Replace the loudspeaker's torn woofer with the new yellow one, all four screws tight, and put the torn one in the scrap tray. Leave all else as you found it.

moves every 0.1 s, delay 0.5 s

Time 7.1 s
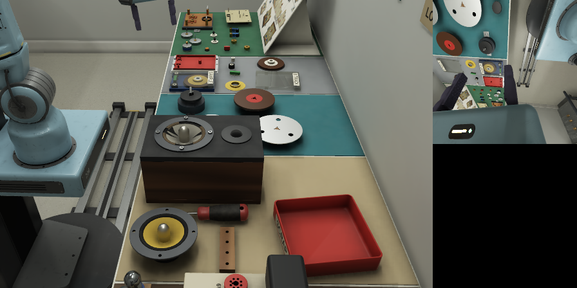C537 R455598496508599494403507478072e371536487

hold
B500495500
B500483500
B501468500
B501455500
B501449500
B501450500
B500458500
B500471500
B501488500
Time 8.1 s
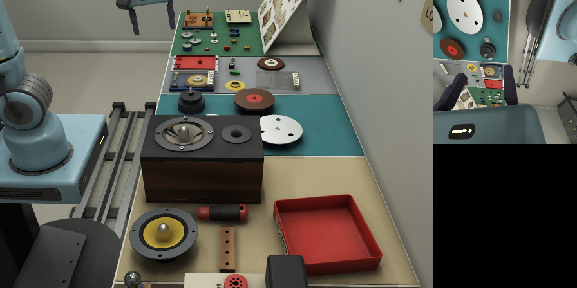C537 R455598487508599494403507478072e371536480

hold
hold
hold
hold
hold
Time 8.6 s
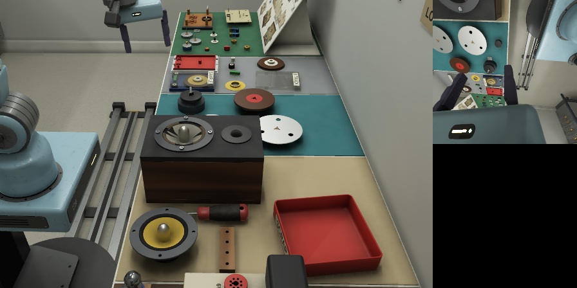C537 R455598465508600495403507478072e371536456

R502501499501509500460
R505502498502520499460
R510504496503534499460
R513504495504546499460
R516505494505551498467
R515505495505552498500
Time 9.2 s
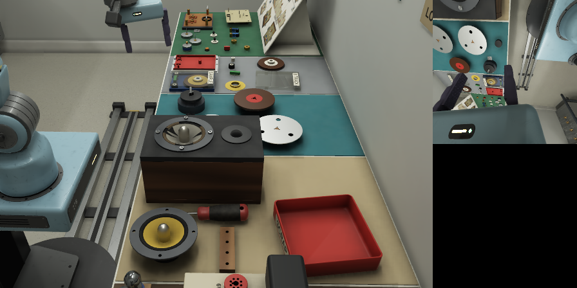C537 R455598466508599494403507478072e371536456

R515505494504551499500
R517505493504552499500
R517505493504552499500
R517505493504553499500
R517505492503553499500
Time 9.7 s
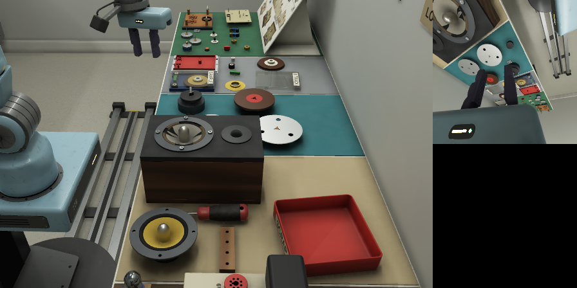C537 R460600464507600495411508545025e377536458

R516505491503552499500
R517505491503552499500
R517505491503551500500
R516505490503552500500
R515505489502553500500
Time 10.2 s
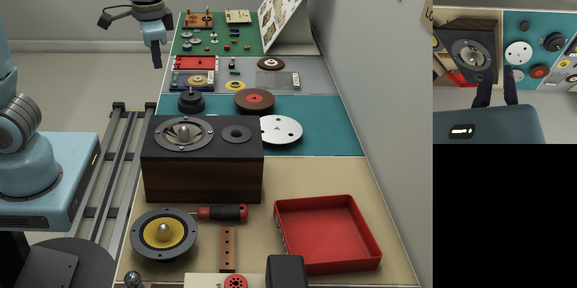C537 R469602460505600497487504599020e387536458

R515505489502553500500
R516506489502553500500
R515505488502554500500
R514506488502555500500
R513509489502552500500
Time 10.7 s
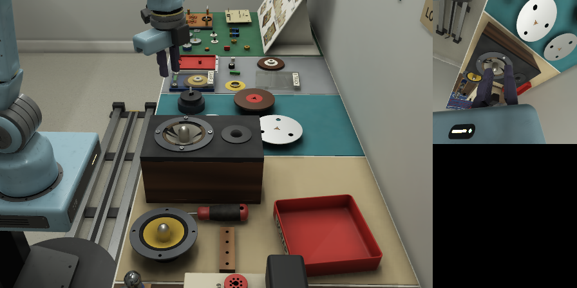C537 R478605455503600498575499566020e397537456

R511515491501545500500
R508519493501533501500
R503519497500516500500
R500513499
R499506500
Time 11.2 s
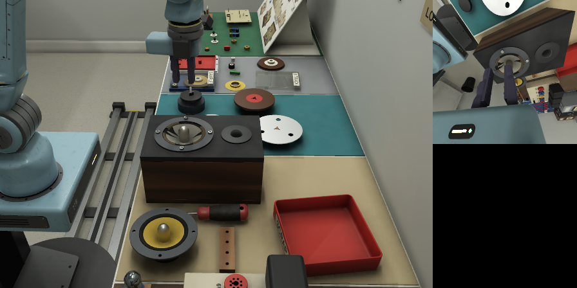C537 R486608449501600499596499472020e407539455

hold
hold
hold
hold
hold
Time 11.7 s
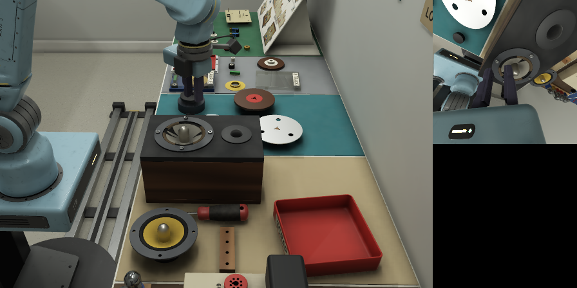C537 R490617446500600500572500430020e413541455

hold
R498503500
R495508500
R491513500
R488516500501500501500
R490514500
R493511500
hold
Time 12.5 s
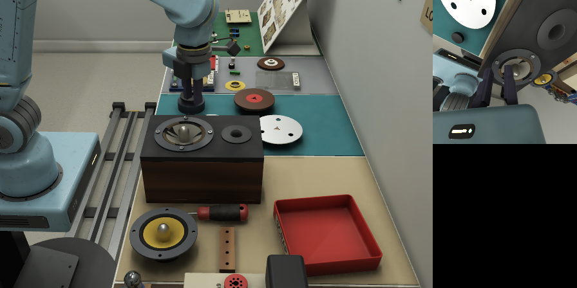C537 R489618446500600500572499430020e413541455

hold
R500500500
hold
hold
hold
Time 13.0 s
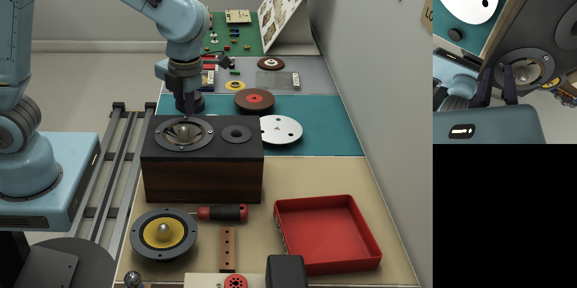C537 R484625446499600500572501430020e411540455

hold
R501504500
R500509500499500499500
R499509501
R498506501
hold
R500502501
R500501501500500500486
hold
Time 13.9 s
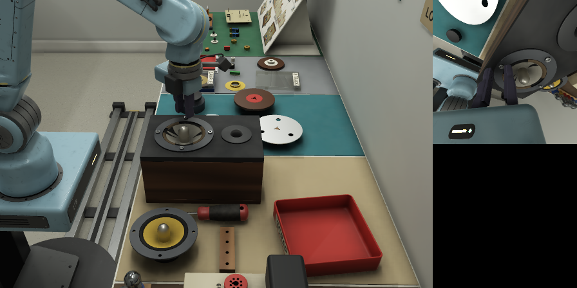C537 R485627446500600500572500430020e412540455

hold
hold
hold
hold
R500500500500500500497
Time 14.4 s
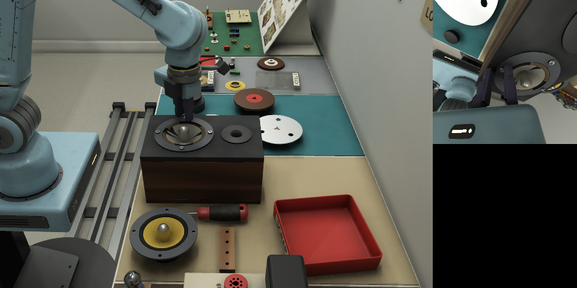C537 R484628446500600499572499430019e412541455

hold
hold
hold
hold
R500500501500479500500
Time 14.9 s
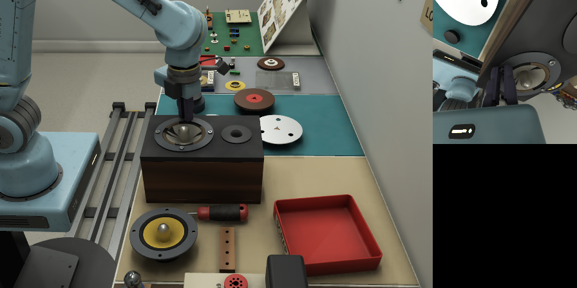C537 R484628446500600499572499430008e412541456

R501500501500457500500
R501500502500448501500
R500500502500448501500
R500500502500448500500
R500500502500448500500
R500500502500448500500
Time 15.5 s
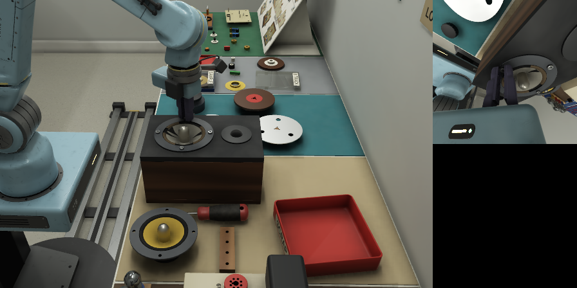C537 R484628447501600500585499447008e412541455

R499500502499448500500
R499500502499448500500
R499500501500447500500
R499500501500448500500
R499500501500449500500
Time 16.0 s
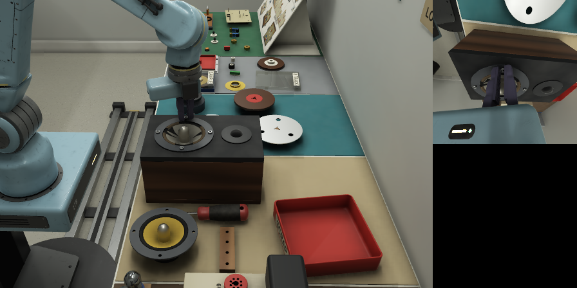C537 R484628447500600500592500540008e412541453

R499500501500447500500
R499500500500448500500
R499500500500448499500
R499500500500448499500
R499500500500448500500
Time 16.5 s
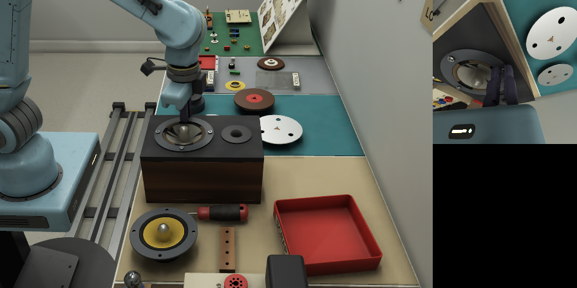C537 R483628448500600500519500598008e411541451

R499499499500448500500
R499499499500447500500
R500499499500449499500e498500492
R500499499500448499500
R500499499500448500500
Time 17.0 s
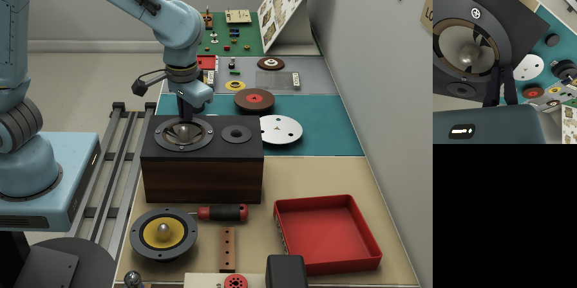C537 R483628448500600500430499571008e410540449

R500499499500451500500
R500499500500469500500
R500499500500489500507
hold
hold
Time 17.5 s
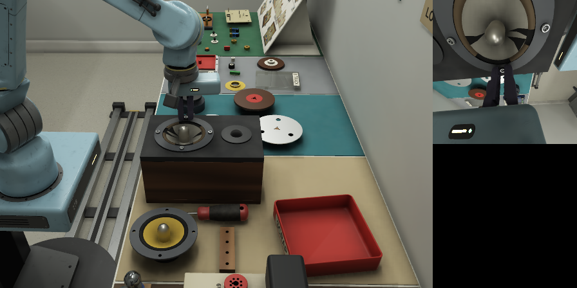C537 R482628447500600500402500483008e410541446

R500500501
hold
hold
R499500500500507500500
R498500500500516500500
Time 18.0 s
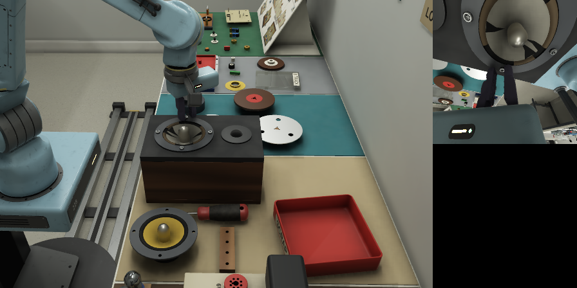C537 R482628446500600499415499447015e410541444

R498500501501530500500
R499500502501543500500
R500500502500550500500
R501500503500550500500
R501500503500550500500
R501500502500550500500
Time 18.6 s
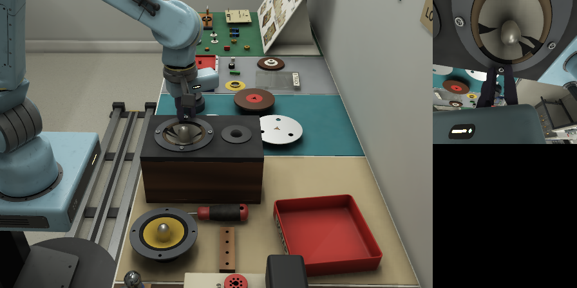C537 R482628447499600500407499462015e409541445

R502500502500550500500
R502500502500549500500
R502500502500550500500
R503500501500551500500
R503500500500551500500
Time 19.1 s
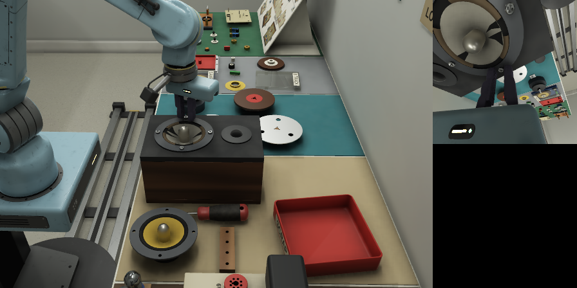C537 R482628448500600500414500551015e410540448

R503501500501551500500
R503500499501551500500
R503500498500552500500
R502500499500553500500
R502500499500553500500
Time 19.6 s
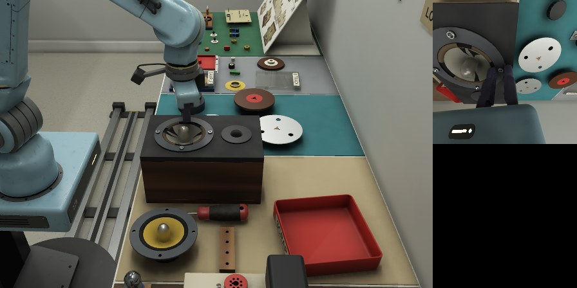C537 R483628449500600500490500600015e410540450

R502500497501552500500
R501500497501552500500
R500500497500553500500
R500500497500553500500
R499500497501552500500
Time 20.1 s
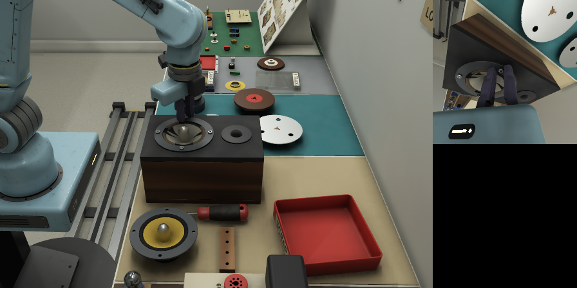C537 R484628448501600500576499565015e412541453

R499500497501552500500e500500500
R498500498500553500500
R498500498500553500500
R498500499500550500500
R498500500500548500500
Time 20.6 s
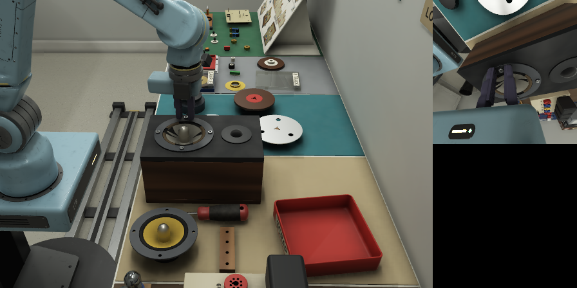C537 R485628447501600500596499473015e412541455

R497500501500538500500
R498500501500521500500
R499500501500506500492
hold
hold
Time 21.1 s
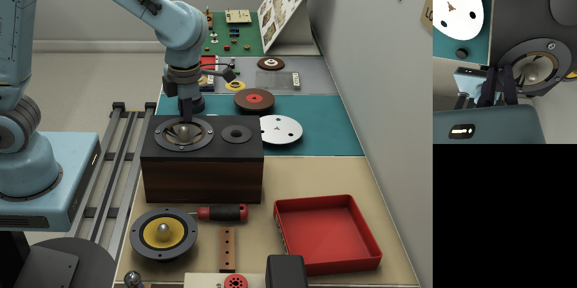C537 R484628446500600499533500406015e412541456

R500500500500500500497
R500500500
hold
hold
hold
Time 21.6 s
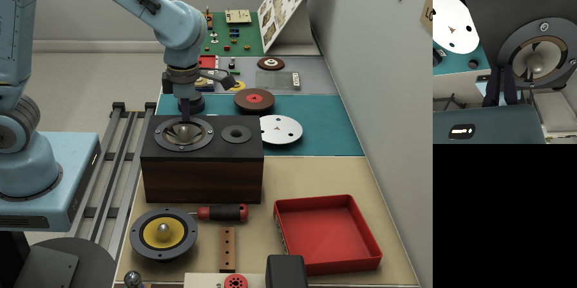C537 R483628446500600499506499400008e412540457

R501500500500478500500
R501500501500456500500
R502500501500449500500
R502500501500449500500
R501500501500448500500
R501500502500448500500
R501500502500448500500
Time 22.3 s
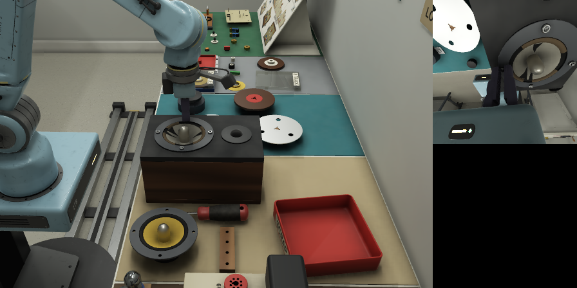C537 R484628446500600499519499402007e412540457

R501500502499448500500
R500500502499448500500
R500500502500448500500
R500500502500448500500
R499500502499448500500
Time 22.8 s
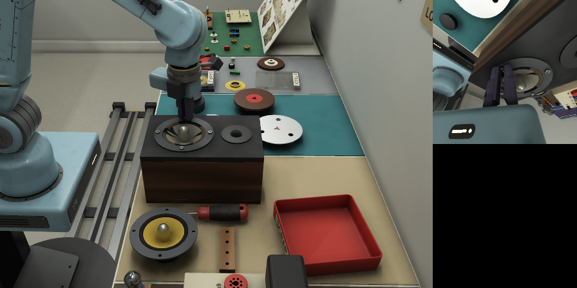C537 R484628447501600500591500459007e412540455

R499500502499448500500
R499500502500448500500
R498500501500448500500
R498500501500448500500
R498500501500448500500
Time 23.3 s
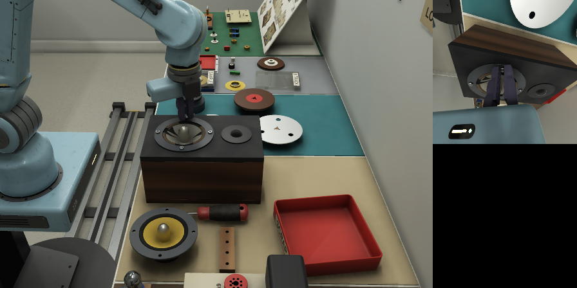C537 R484628447500600501586499552007e411540453

R498500501499448500500
R498500500499448500500
R498500500500448500500
R499500500500449500500
R499500499500448500500e499500492
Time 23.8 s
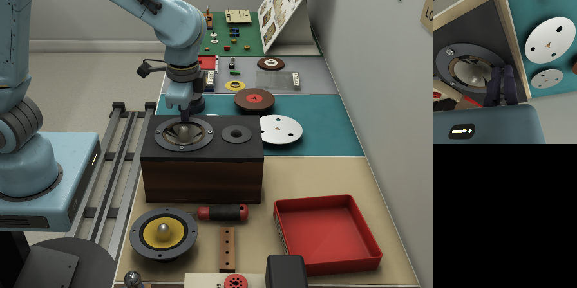C537 R483628448500600501505499600007e411540451

R499500499500448500500
R499500499500448500500
R500500499500448500500
R500500499500448500500
R500500499500448500500
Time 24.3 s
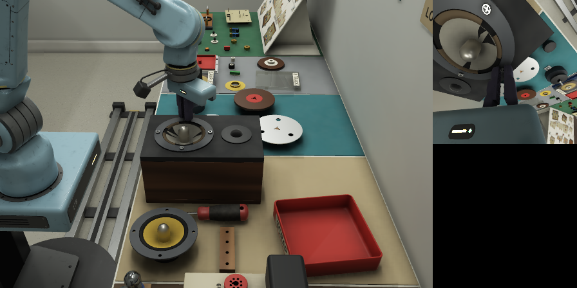C537 R483628448500600500421500561007e410540449

R500500499500458500500
R500500500500478500500
R500500500500494500508
hold
hold
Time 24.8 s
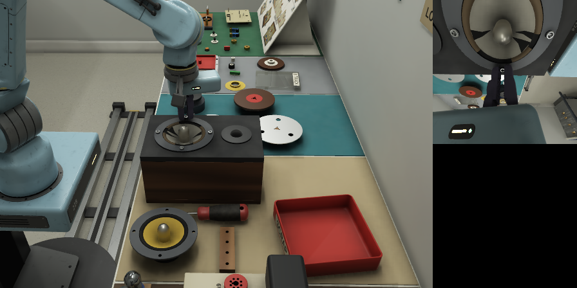C537 R482628447500600500405500468007e410540445

hold
hold
hold
R499500500501507500500
R498500500501516500500
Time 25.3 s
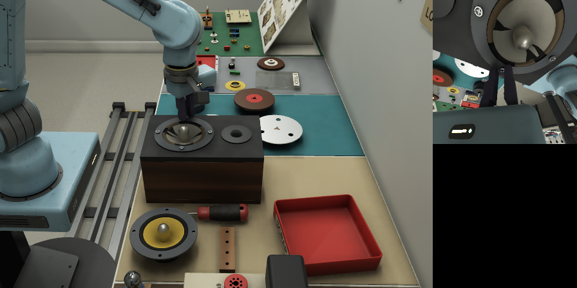C537 R483628446500600499424500434015e410541444

R498500501500531500500
R499500502500544500500
R499500502500550500500
R500500502500553500500
R501500503500551500500
R501500503500551500500
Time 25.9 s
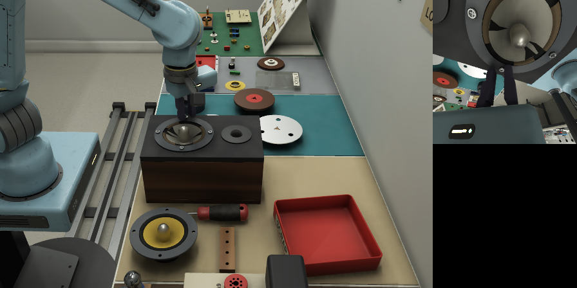C537 R482628446500600500417500444015e409540445

R501500503501550500500
R502500502501549500500
R503500501500549500500
R503500502500551500500
R502500501500552500500
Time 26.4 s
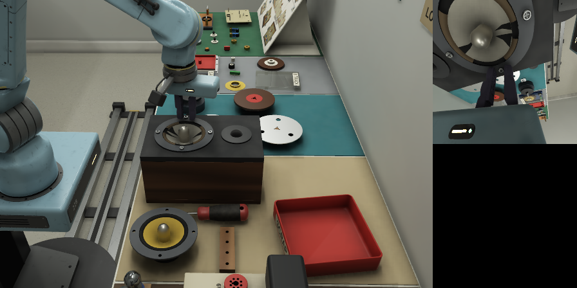C537 R482628448500600500405500530015e409540448

R502500500500552500500
R503500499500552500500
R503500499501552500500
R503500499501552500500
R502500499500552500500
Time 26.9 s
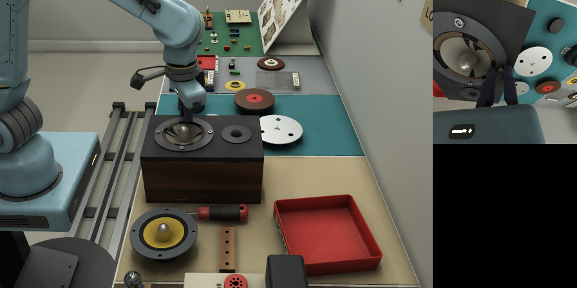C537 R483628449500600500467500594015e410540450

R502501498500552501500
R501500497501552500500
R501500497501551500500
R500500498500552500500e500501500
R500500497500553500500
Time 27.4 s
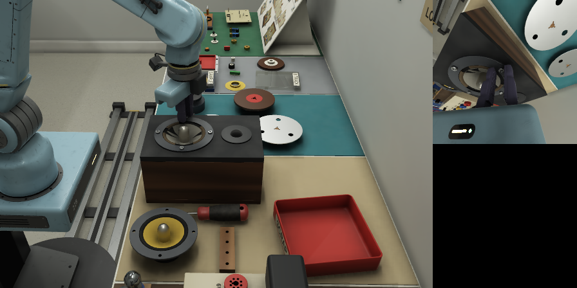C537 R484628448501600500559499580015e411540452

R499500497500552500500
R499500498500552500500
R499500498500551500500
R498500498501552499500
R497500499501550499500
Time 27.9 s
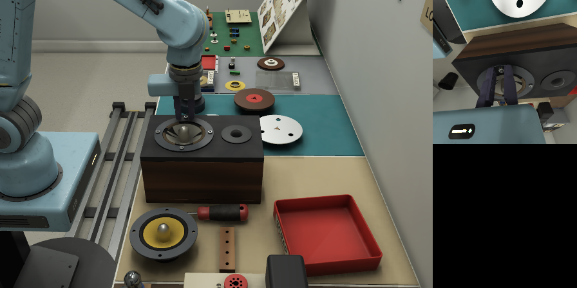C537 R485628447500600500600500497015e412541454

R497500500500547500500
R498500501500534500500
R499500501500516500500
R499500501500505500491
hold
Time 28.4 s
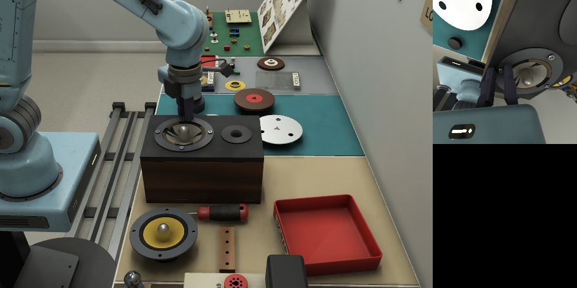C537 R484628446500600500554500416015e412541456

hold
hold
hold
R500500500500499500497
hold
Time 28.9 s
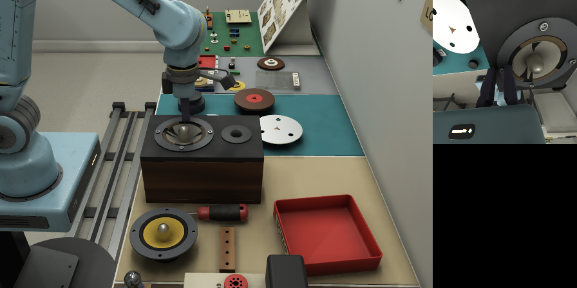C537 R483628446500600500506500400014e411541457

hold
R501500500500479500500
R501500501500457500500
R502500501500448500500
R502500501500448501500
